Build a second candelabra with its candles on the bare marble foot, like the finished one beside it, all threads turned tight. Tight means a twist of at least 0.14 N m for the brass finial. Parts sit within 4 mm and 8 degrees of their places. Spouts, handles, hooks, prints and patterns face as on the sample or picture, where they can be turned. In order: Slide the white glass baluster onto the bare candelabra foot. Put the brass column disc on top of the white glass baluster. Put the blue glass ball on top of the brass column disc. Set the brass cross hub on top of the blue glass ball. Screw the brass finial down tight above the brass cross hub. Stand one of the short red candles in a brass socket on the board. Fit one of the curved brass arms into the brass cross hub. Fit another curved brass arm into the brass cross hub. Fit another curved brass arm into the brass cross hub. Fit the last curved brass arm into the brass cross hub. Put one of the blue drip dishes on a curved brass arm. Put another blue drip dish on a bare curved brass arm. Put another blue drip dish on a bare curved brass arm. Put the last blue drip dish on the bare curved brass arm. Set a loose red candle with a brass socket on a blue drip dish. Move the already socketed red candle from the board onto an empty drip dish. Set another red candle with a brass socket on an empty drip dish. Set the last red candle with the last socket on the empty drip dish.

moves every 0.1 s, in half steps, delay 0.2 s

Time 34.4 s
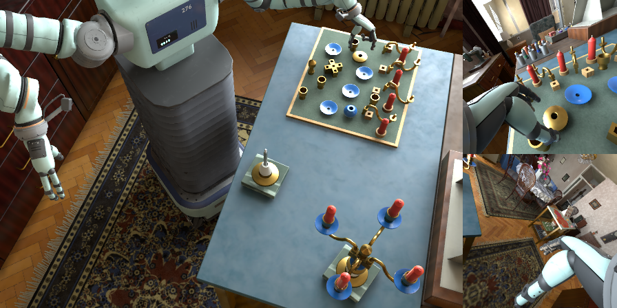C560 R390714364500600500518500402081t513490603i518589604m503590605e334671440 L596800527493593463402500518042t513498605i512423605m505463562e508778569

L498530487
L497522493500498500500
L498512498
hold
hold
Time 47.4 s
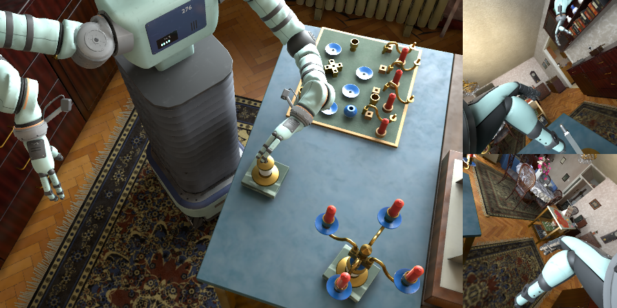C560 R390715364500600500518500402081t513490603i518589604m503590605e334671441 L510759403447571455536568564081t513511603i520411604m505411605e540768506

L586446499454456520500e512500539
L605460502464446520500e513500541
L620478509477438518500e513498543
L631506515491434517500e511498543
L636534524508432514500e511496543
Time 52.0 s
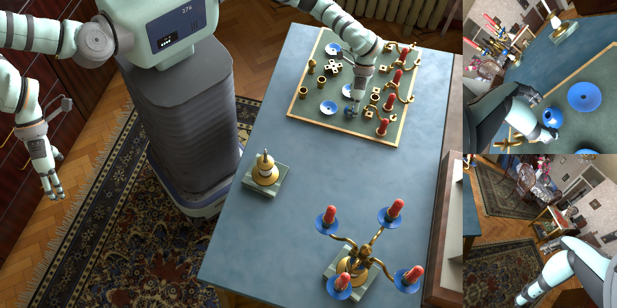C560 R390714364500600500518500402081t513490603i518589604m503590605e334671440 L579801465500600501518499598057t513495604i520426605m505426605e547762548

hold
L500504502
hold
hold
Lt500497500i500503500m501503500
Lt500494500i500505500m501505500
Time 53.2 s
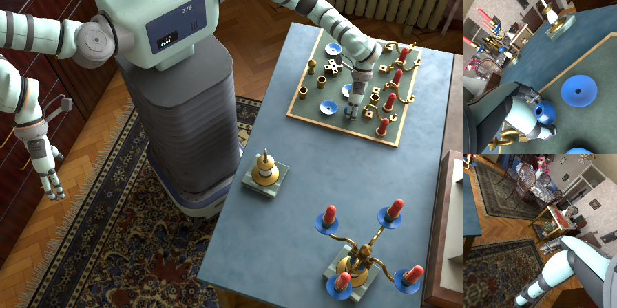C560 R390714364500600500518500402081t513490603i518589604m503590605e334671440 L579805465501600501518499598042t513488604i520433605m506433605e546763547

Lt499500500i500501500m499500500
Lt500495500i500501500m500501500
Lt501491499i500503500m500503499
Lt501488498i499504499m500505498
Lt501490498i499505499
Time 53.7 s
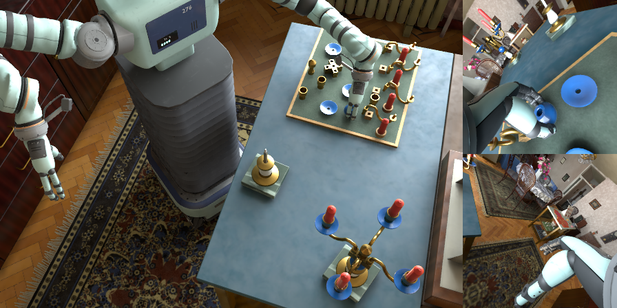C560 R390714364500600500518500402081t513490603i518589604m503590605e334671440 L579805465501600501518499598039t513487605i520436605m505436605e546763547

Lt501489498i499507499m500507499
L498498500
L498482500
L496462499
L474448483
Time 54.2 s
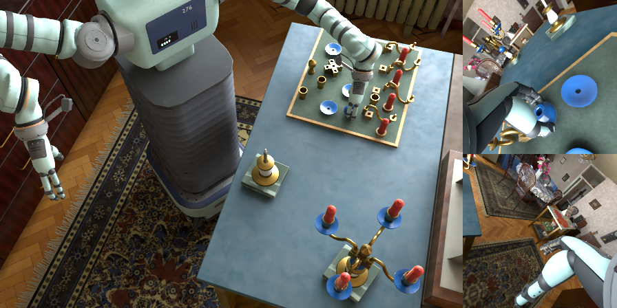C560 R390714364500600500518500402081t513490603i518589604m503590605e334671440 L579804465500600501518499598036t513486604i520437605m505437605e546763548

L448440462
L432442449500502500500
L423448442e516492466
L419450439500502502500e514494456
L419452439e515490448
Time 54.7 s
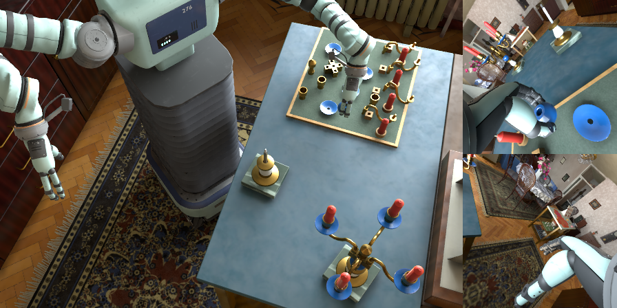C560 R390714364500600500518500402081t513490603i518589604m503590605e334671440 L567789456501600501519499598036t513486604i520437605m505437605e551758544

L419454439498502502500e516488442
L419456441e516488434
L419454441500502502500e513488425
L419454439500504502500e509484416
L419454439t499489498e505480414
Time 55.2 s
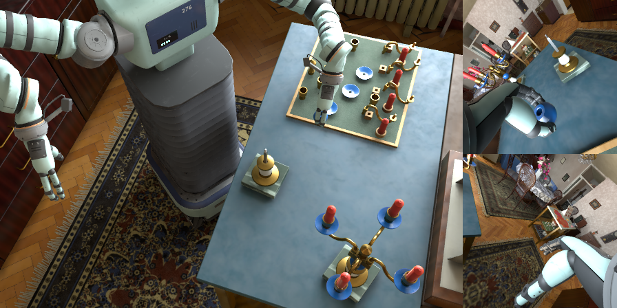C560 R390715364500600500518500402081t513490603i518589604m503590605e334671440 L545776439501600501520499598036t513486604i520437605m505437605e554756527

L419454439e499476411
L419456441e492474405
L419456441498502500500e486472406
L421462442e480472407
L426470445500502502500e474474416
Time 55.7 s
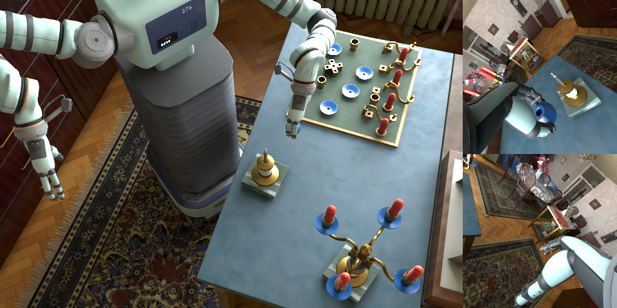C560 R390715364500600500518500402081t513490603i518589604m503590605e334671441 L523763421500600501521499598037t512486604i520437605m505437605e552750502

L444488460500502502500
L464504475
L483506491
hold
hold
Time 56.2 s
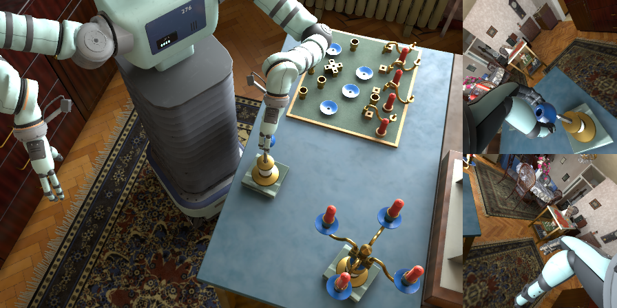C560 R390715363500600500518500402081t513490603i518589604m503590605e334671441 L507759409500600501523499597037t512486604i520437605m505437605e547748488

Lt501488498i500505499
L500504502
L500510500
L500516500
L502520500498500498500
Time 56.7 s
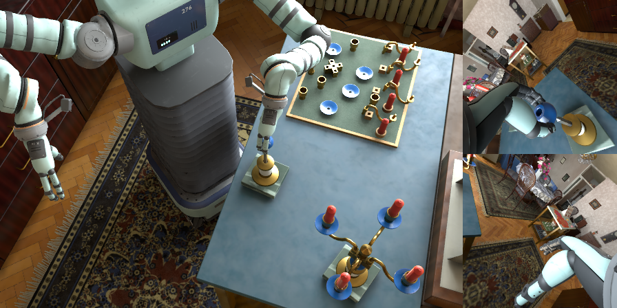C560 R390715364500600500518500402081t513490603i518589604m503590605e334671441 L507759409500600501523499597036t512486604i520437605m505437605e546748489

L502522500
L500518502
L500516502
L500520502
L501528504
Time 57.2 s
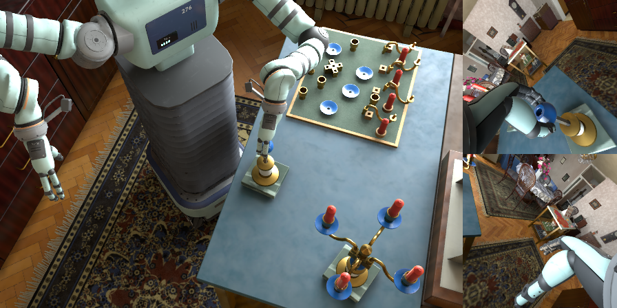C560 R390715364500600500518500402081t513490603i518589604m503590605e334671441 L507764409501600500523499597036t512486604i520437605m505437606e545751490

L501542504
L502554502
L500556502t502488499i499505499m500506498e483530513
L500550502e484528511
L500536502
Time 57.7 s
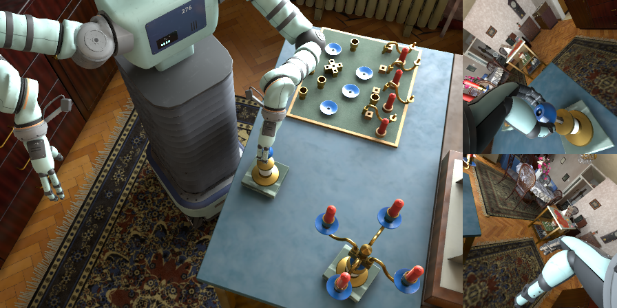C560 R390715364500600500518500402081t513490603i518589604m503590605e334671441 L507774409501600501523499597036t512486604i520437605m505437606e542758493

L500524502
hold
L499504504
hold
hold
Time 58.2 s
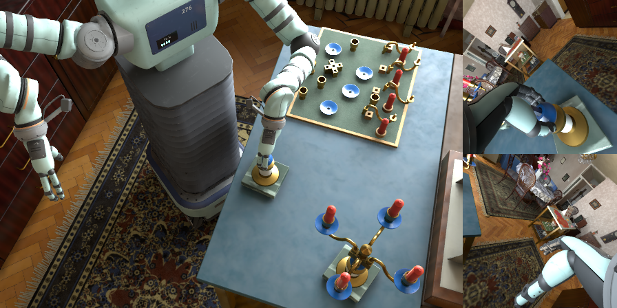C560 R390715364500600500518500402081t513490603i518589604m503590605e334671441 L507781409501600500523499597036t514486605i520437605m505437605e541761495

Lt500491499i499504500m500504499
Lt500497500i500501500m500501500
Lt500501500i500499500m500499500
Lt500501500i500499500m500499500
Lt500502500i500498500m500498500
Lt500502500i500497500m500498500
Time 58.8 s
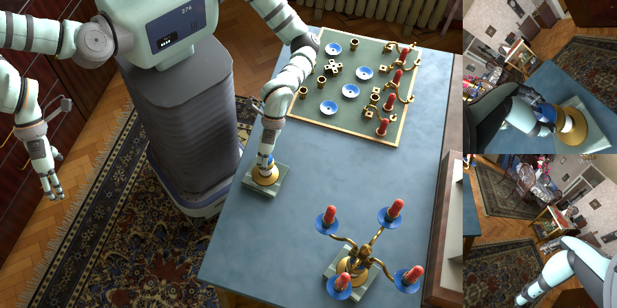C560 R390715364500600500518500402081t513490603i518589604m503590605e334671441 L507781409501600500523499597040t513488605i520435605m505435605e541761495

L502502502t500506500i500494500m500494500
Li500494500m500493500
hold
hold
L500498502i500499500
L500484502
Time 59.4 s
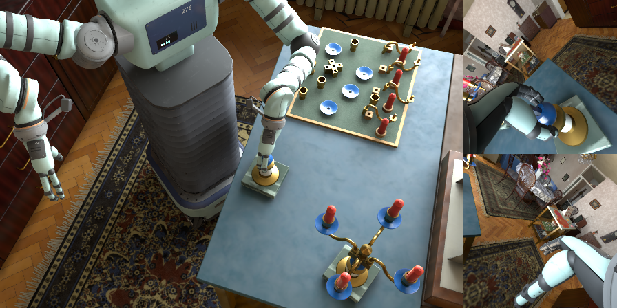C560 R390715364500600500518500402081t513490603i518589604m503590605e334671441 L507782409501600500523499597053t513493605i520429605m506428605e541761495

L502464502
L501438504
L504420511500502500500
L519420532500504500500
L535434557500506500500
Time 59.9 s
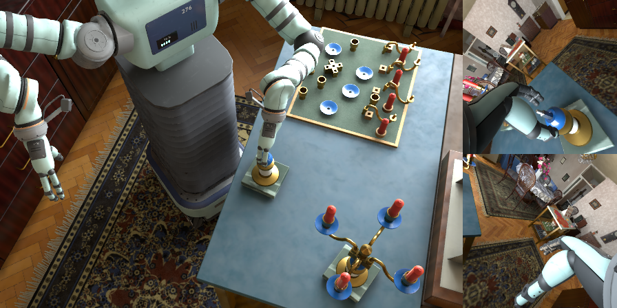C560 R390715363500600500518500402081t513490603i518589604m503590605e334671441 L507768409501600500523499597053t513494605i520428605m506428605e545754492

L545462577500508500500e545478559
L554490589500510500500e537496582
L557512591500510500500e530504597
L556524589502510502500e523508601
L554532589502510502500e514508604
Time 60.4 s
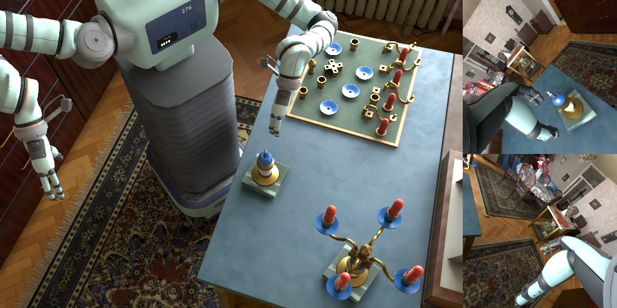C560 R390714364500600500518500402081t513490603i518589604m503590605e334671441 L520760429502600499530500595053t513494605i520428605m505428605e555750510

L554536589502510500500e506506607
L554536587502510500500e496504605
L554536589502510500500e488502603
L554538589500508500500e482498600
L554538589500508498500e477496596
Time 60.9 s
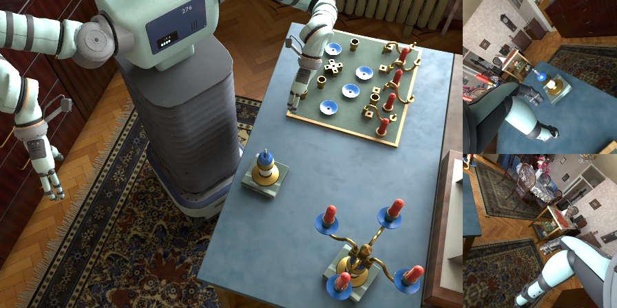C560 R390714364500600500518500402081t513490603i518589604m503590605e334671441 L534768453500600499539501592053t513494605i520428605m505428605e555754540

L554536587502510498500e473494587
L554536587502510500500e468494578
L554538589502508500500e467494573
L554538589502508500500e466494565
L554538589502510498500
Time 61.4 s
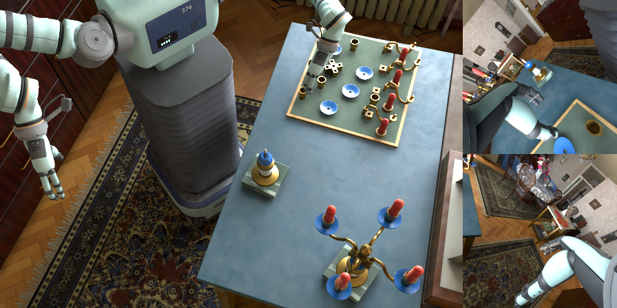C560 R390715364500600500518500402081t513490603i518589604m503590605e334671440 L549777476500600499547501588053t513494605i520428605m505428605e546754563

L554538587500510498500
L552540586500510500500
L552542586502508500500e476496532
L551544582502508498500e480500523
L544544575502508498500e485498516
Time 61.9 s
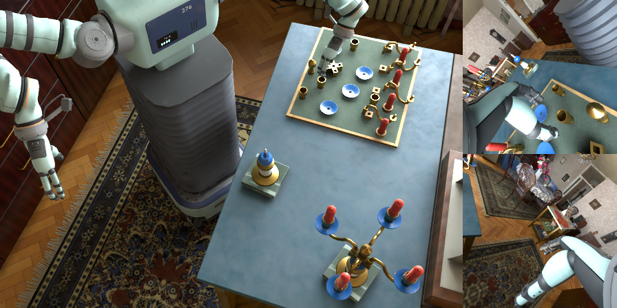C560 R390714364500600500518500402081t513490603i518589604m503590605e334671440 L563787499499600499555502584053t513494605i520428605m505428605e537754575

L529542554
L517536531502502500500
L507522516
hold
L500504502500500498500
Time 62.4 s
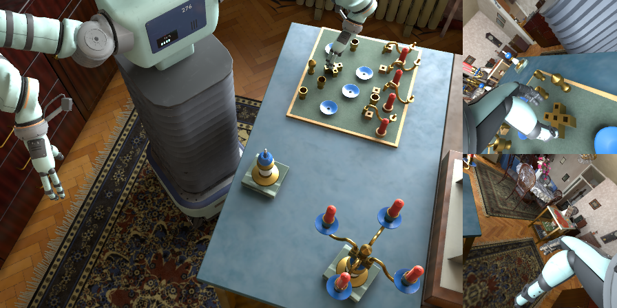C560 R391714364500600500518500402081t513490603i518589604m503590605e334671440 L571796511499600499558501581053t513494605i520428605m505428605e534755577

hold
hold
L497512504t500499500i500502500m500502500
L495524503t500498500i500501500
L495534503t500494500i500503500m500503500
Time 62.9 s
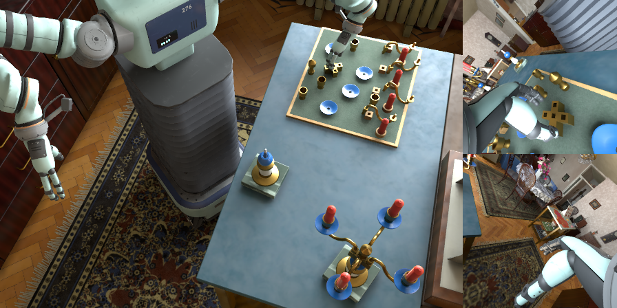C560 R390714364500600500518500402081t513490603i518589604m503590605e334671440 L571797511500600499558501581053t513494605i520429605m505428605e533756577

L498536502t500501500i500501500m500501500
L498532502t500497500i500503500m500502500
L498522502t500501500i500499500m500499500
L500512502i500499500m500499500
Lm500499500
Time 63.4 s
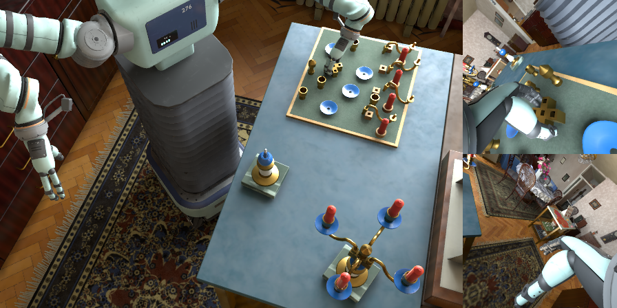C560 R391714364500600500518500402081t513490603i518589604m503590605e334671440 L570805512500600499558501581047t513491605i520431605m505431605e531760575

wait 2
Lt500496500i500505500m500505500
hold
Li500505500m500505500
Lt500496500i500505500m500505500
Lt500496500i500505500m500505500
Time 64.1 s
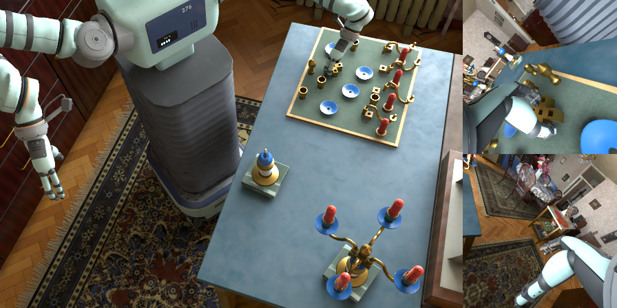C560 R390714364500600500518500402081t513490603i518589604m503590605e334671440 L570805512500600499558501581042t513488605i520434605m505434605e531760575

Lt500496500i500505500m500505500
Lt500495500i500506500m500505500
Lt500498500i500501500m500501500
Lt500494499i499502499m500502499
Lt500491498i499503499m500502499
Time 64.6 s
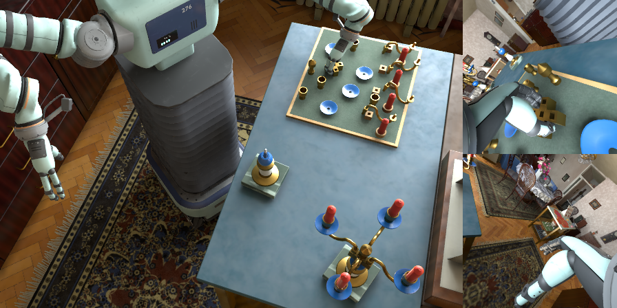C560 R390714364500600500518500402081t513490603i518589604m503590605e334671440 L570805512500600499558501581034t513485605i520439606m506440606e531760575

hold
Lt500491498i500506499m500505499
L498492500t500492499
L498474500
L493452493t501492499i500505499
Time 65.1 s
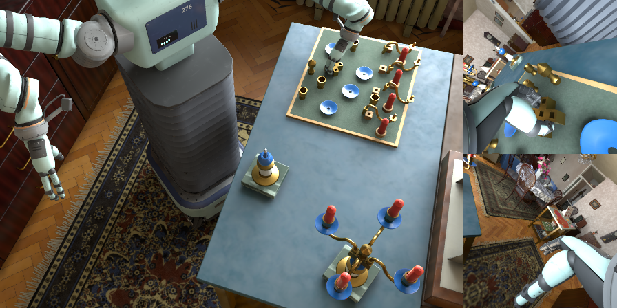C560 R391714364500600500518500402081t513490603i518589604m503590605e334671440 L570804512500600499558501581031t513483604i520439605m506440605e531760575

L484430477502504500500m499503499e525466508
L471426456502508500500t501490498m499504499e533466498
L460436436500512500500t501489498
L453448423500514500500t501488497i499505499m500505498
L448458416498516500500t501488498
